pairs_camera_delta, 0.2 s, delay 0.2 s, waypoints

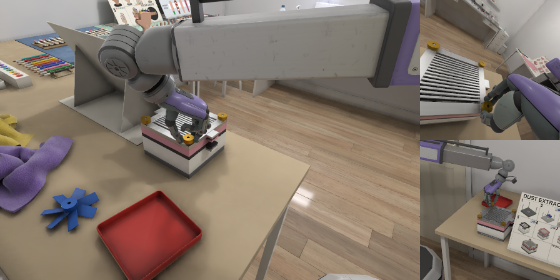R -49 -8 584, -4 81 58, 93 -19 33, 18, tips 15 29 122, 23 63 123, 6 63 123, -9 30 75, -17 31 66. Base. Camera 1216, 5 -81 -58

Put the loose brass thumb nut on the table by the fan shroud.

position x=+0 y=+0 z=+1 rotation rx=+1.0 ry=-17.8 rz=-12.9 grip=-16 thumb thumb_x=+2 thumb_y=+14 thumb_z=-5 index index_x=-1 index_y=-9 index_z=-2 middle middle_x=-1 middle_y=-7 middle_z=-3 ring ring_x=+0 ring_y=-1 ring_z=-3 little little_x=+1 little_y=-1 little_z=-4
